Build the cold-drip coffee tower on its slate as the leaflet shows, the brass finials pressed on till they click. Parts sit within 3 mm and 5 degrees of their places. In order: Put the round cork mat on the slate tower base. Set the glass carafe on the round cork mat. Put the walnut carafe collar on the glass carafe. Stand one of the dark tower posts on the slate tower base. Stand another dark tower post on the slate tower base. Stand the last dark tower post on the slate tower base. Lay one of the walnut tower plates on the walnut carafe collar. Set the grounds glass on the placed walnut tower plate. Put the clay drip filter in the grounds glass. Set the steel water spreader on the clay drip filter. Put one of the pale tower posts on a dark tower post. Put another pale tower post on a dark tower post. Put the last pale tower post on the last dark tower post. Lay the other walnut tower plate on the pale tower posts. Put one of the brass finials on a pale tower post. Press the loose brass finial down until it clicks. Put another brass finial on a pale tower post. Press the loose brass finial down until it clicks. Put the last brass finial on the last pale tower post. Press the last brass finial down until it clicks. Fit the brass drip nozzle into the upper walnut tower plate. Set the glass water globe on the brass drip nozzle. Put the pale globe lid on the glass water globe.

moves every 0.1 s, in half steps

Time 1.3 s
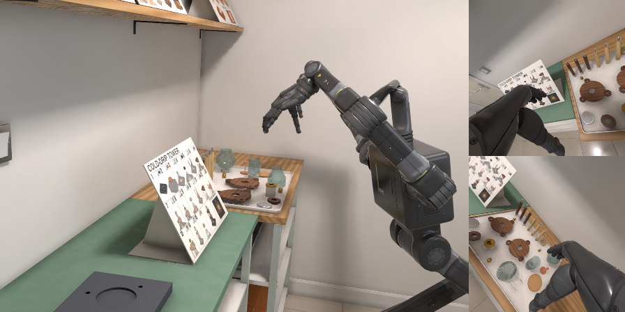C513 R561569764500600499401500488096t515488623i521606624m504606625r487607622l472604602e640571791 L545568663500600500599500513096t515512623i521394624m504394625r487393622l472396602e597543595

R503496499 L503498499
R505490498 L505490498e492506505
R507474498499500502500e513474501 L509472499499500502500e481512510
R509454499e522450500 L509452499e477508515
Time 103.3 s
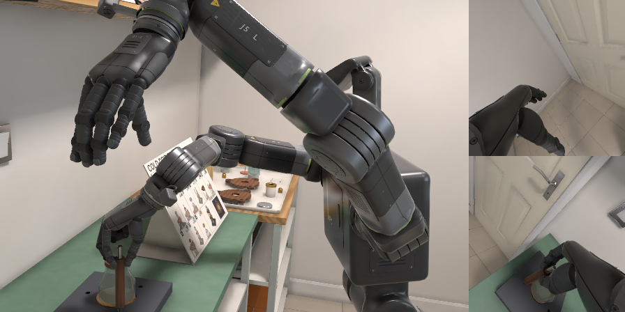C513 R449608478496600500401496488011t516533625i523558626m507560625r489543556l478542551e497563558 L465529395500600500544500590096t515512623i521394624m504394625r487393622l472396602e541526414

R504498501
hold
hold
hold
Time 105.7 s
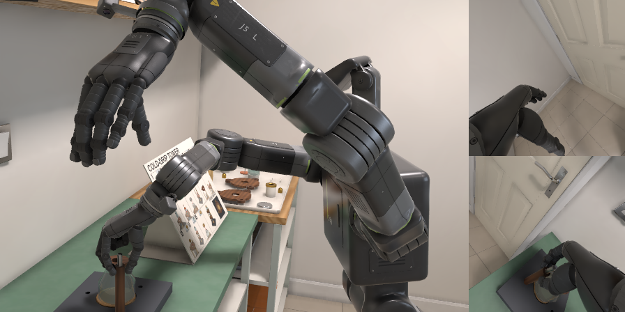C513 R449612478496600500401496488016t515530625i524560626m507562625r489543556l478542551e497565559 L465529395500600500544500590096t515512623i521394624m504394625r487393622l472396602e541526414

Rt500498500i500503500m500503500
Rt500495500i500507500m500505500r500499502l500499501
Rt500497500i499506500r500498506l501498505
R501490503i499503500m500502500r500499504l500499504
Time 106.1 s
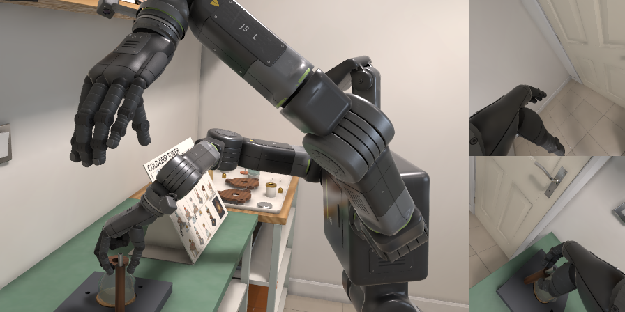C513 R449612478496600500401496488025t514527625i524567626m507567625r490541560l478540554e497565559 L465529395500600500544500590096t515512623i521394624m504394625r487393622l472396602e541526414

R501476503t501501500m500499500r501497504l500499503
R502452501t501497499i500503499m500502500r501498504l501498503
R504428501l501499503
R504406501t500497500i500503500r500500502e514452492
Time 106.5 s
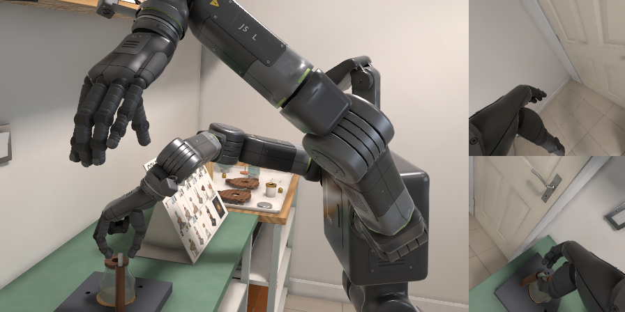C513 R449601478496600499401496488029t515525624i524569625m507569625r491539564l479539558e498561558 L465529395500600500544500590096t515512623i521394624m504394625r487393622l472396602e541526414

R501394503r500500502l500500502e518442486
R501384503r500501501
R502380501r500501501l500500501
R503380503e535430471
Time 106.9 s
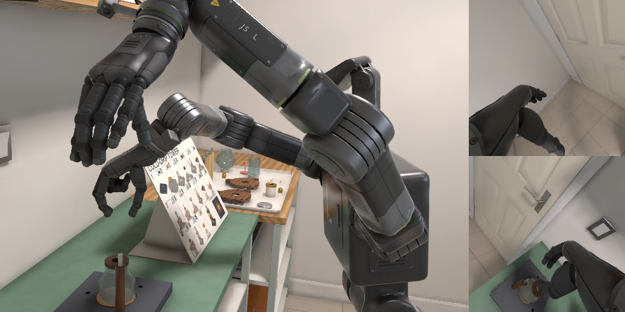C513 R449578478497600500401497488031t515524625i524570625m507569625r491540565l479539559e502550555 L465529395500600500544500590096t515512623i521394624m504394625r487393622l472396602e541526414

R503380503e541432467
R504390519e534444483
R506410539e520458508
R507430571499504502500e509456553
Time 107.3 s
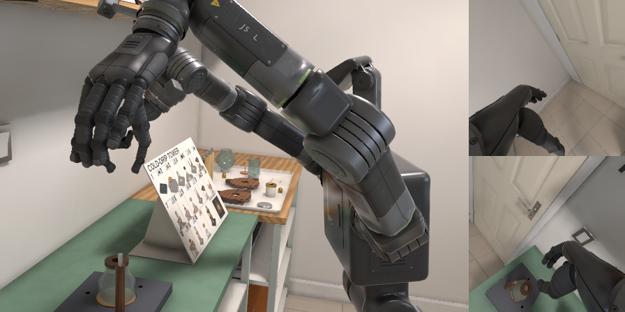C513 R449557482496600500401496488031t515524625i524570625m507569625r491540565l478539559e508537553 L466529395500600500544500590096t515512623i521394624m504394625r487393622l472396602e541526414

R511454599e497464589
R513474615500504500500e494476609
R514488619501504498500
R514496617501504498500
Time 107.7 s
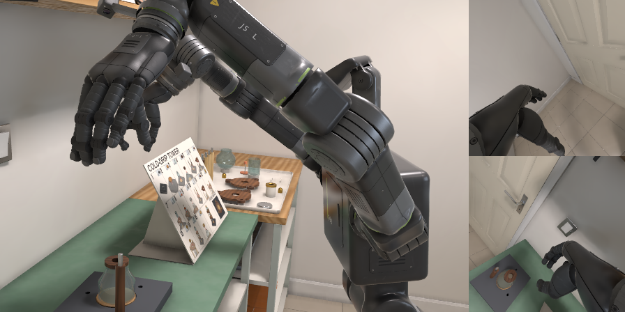C513 R452553505496600500401496491031t515524625i524570625m507569625r491540565l478539559e508532574 L465529396500600500544500590096t515512623i521394624m504394625r487393622l472396602e541526414

R514504617501504498500
R515508615e510510607
R514510619501504498500
R514508619500504500500
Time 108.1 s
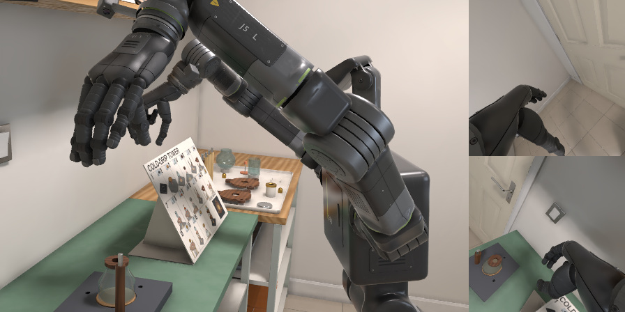C513 R454555529496600500400496493031t515524625i524570625m507569625r491540565l478539559e509534597 L465529395500600500544500590096t515512623i521394624m504394625r487393622l472396602e541526414

R514510619500504500500
R514508617501504498500e531524591
R515508615501504498500e536524585
R514508617501504498500e540528584
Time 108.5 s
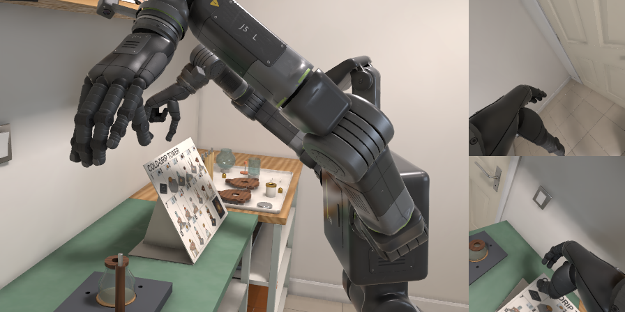C513 R457557553496600500400496496031t515524625i524570625m507569625r491540565l478539559e516539617 L465529395500600500544500590096t515512623i521394624m504394625r487393622l472396602e541526414

R514508617500504500500e547530583
R514510619500504500500
R514510617
R513508617501504498500
